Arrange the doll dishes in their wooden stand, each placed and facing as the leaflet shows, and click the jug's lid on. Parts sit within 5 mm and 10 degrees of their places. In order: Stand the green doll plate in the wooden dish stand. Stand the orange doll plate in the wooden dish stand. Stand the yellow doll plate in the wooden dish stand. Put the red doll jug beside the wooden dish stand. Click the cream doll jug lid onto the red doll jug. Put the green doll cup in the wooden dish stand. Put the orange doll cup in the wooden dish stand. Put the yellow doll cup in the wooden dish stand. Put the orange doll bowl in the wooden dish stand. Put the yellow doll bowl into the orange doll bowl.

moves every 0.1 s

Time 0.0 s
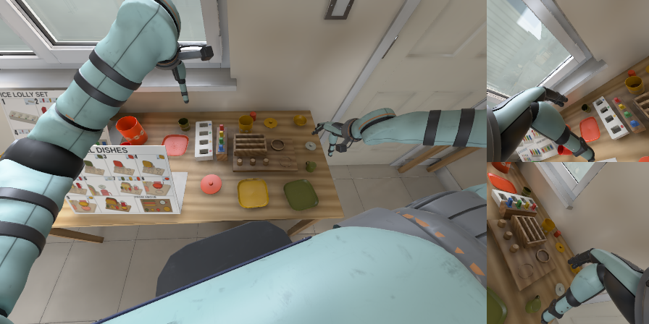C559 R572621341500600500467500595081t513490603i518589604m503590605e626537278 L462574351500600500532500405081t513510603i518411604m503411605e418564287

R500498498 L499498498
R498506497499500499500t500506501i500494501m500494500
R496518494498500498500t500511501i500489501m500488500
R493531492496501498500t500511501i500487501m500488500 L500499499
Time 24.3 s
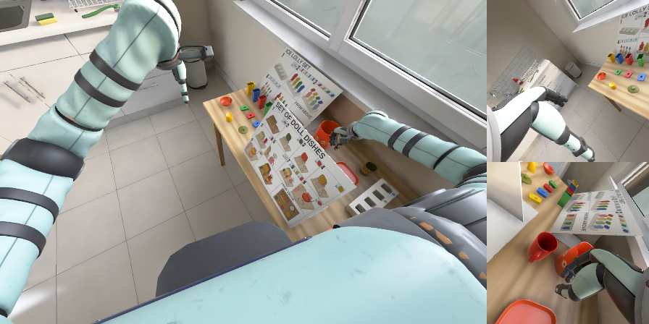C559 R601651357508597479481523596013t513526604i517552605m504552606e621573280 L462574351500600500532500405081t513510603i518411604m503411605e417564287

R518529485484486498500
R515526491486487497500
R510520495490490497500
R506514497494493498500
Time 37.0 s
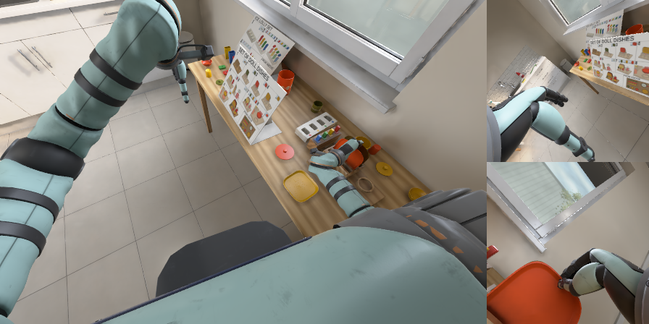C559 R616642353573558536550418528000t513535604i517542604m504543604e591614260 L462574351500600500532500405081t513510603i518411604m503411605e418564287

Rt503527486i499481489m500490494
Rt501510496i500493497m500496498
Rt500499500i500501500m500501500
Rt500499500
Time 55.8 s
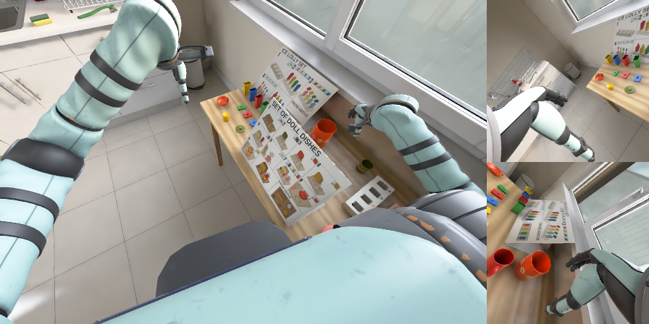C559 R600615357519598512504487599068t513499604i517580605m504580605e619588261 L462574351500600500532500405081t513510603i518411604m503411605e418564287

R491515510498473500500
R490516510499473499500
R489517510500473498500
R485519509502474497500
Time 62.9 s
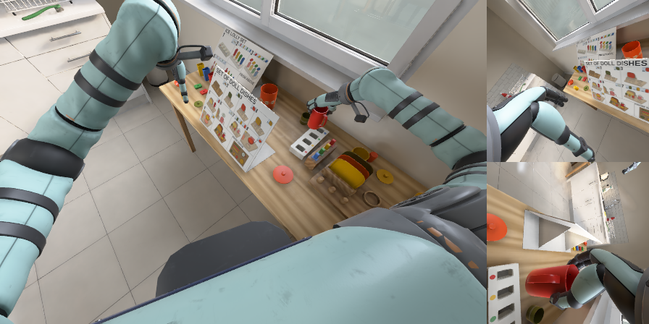C559 R573613372519591536405507530045t513511604i518569605m503569605e619571287 L461574351500600500532500405081t513510603i518411604m503411605e417565288

B481490491
B468485486
B458481482
B450478478
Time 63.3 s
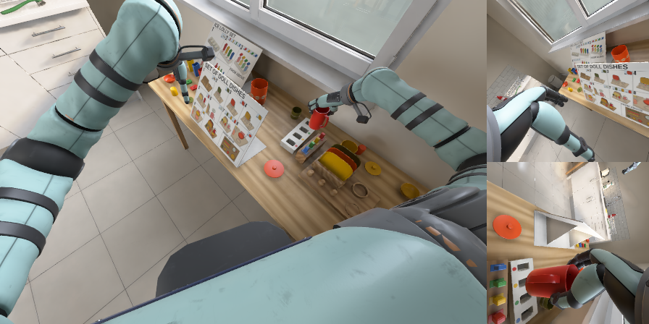C560 R575614369519591536405508530045t513511604i518569605m503569605e622570281 L463574349500600500532499405081t513510603i518411604m503411605e419564284

B445476475
B444475475
B446476476
B450478478
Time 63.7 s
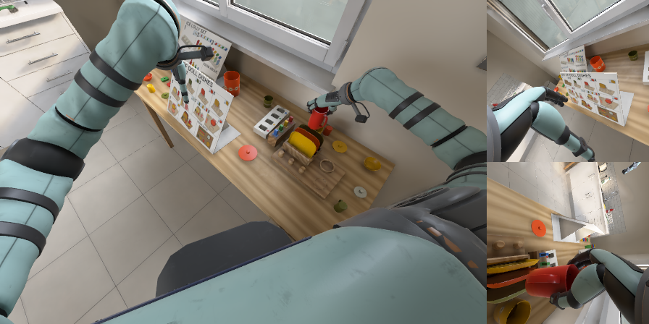C559 R573614371519591536405507530045t513511604i518569605m503569605e619571286 L462574351500600500532500405081t513510603i518411604m503411605e417565287

B457481480
B466485484
B477490490
B489495495
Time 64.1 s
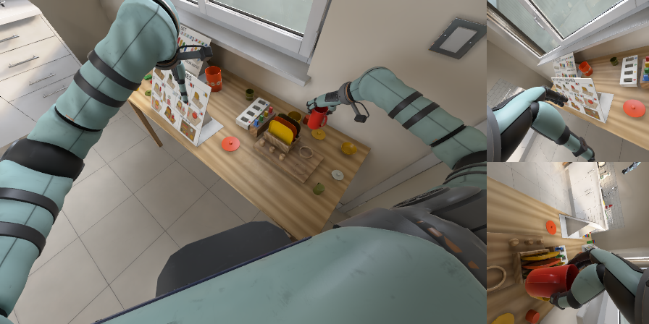C559 R572613372518591536405507530045t513511604i518569605m503569605e618571287 L461574351499600500532500405081t513510603i518411604m503411605e415565288

hold
hold
hold
hold
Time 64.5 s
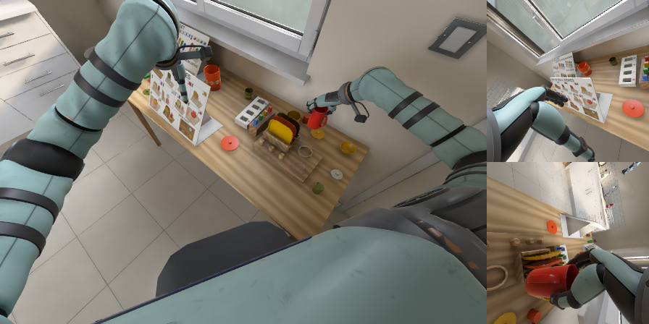C559 R574614371519591536405508530045t513511604i518569605m503569605e621571284 L462575351500600499532499405081t513510603i518411604m503411605e418564285

hold
hold
hold
hold
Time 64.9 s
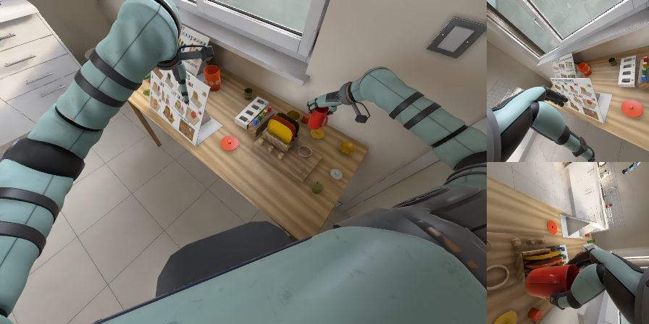C559 R573613371519591536405507530045t513511604i518569605m503569605e619571286 L462574351500600500532500405081t513510603i518411604m503411605e417564287

R501508500499497500500 L498499500
R504519499499494501500
R505531496499491501500
R505541494499488501500
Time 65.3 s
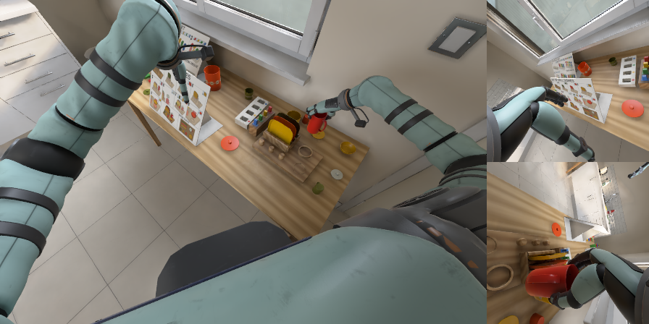C559 R575622371515592536403507522045t513511604i518569605m503569605e618576284 L462574351500600500532500405081t513510603i518411604m503411605e418564286

R504544492499485502500
R502542491499483502500
R503535492498483501500
R504528494497484501500
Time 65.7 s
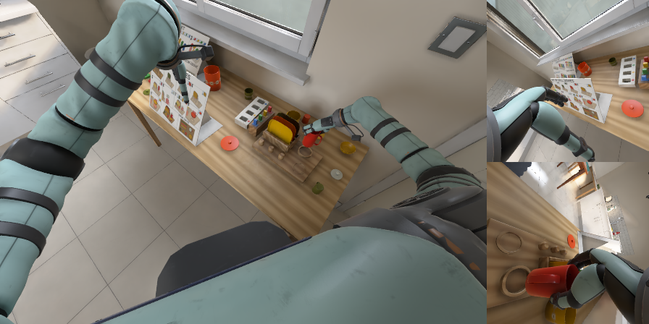C559 R576641368503593536400504497045t513511604i518569605m503569605e612587285 L462574351500600500532500405081t513510603i518411604m503411605e418564286

R504520496497487501500
R503513497498492501500
R502506498499496500500
R500501498t502518497i498486498m501495499
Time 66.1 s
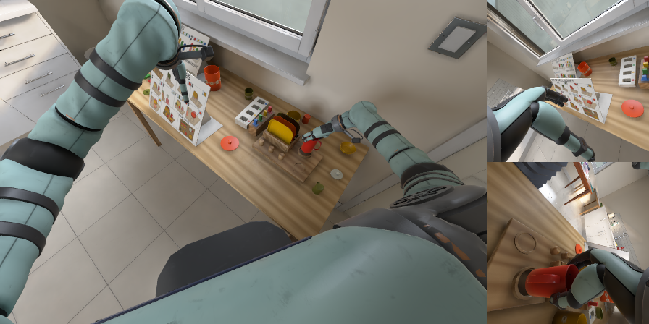C559 R578649367496594533401502483045t513511604i518569605m503569605e607589289 L462574350500600500532500405081t513510603i518411604m503411605e418564286

hold
hold
hold
R500504499
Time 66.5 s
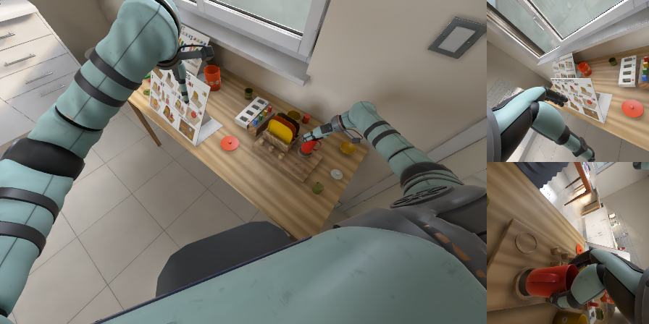C559 R578649367496594533402502483046t514511604i516569605m504568605e607589289 L462574351500600500532500405081t513510603i518411604m503411605e418564286

R500511498500500501500
R500512498
R500511498
R500509498
